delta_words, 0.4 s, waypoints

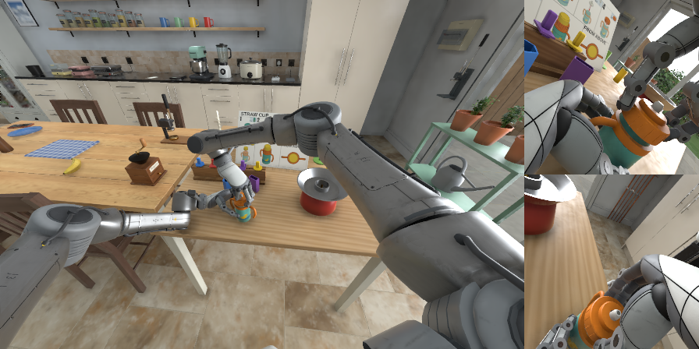R -76 480 466, 0 100 0, 72 0 -70, 52, tips 13 15 134, 26 83 136, 7 83 135, -11 47 61. L -79 543 472, 85 25 -46, -48 1 -88, 54, tips 12 -12 134, 25 -81 136, 7 -82 135, -11 -81 131. Base. Head -17 38. Camera 1357, 0 62 79, 100 0 0

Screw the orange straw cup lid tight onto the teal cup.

R right 0 cw 2 close 14t500519497i499490498m500490497r500499500 L right 0 tipleft 1 close 14t502468494i499517496m500511497r500504499 B500500500 E501500
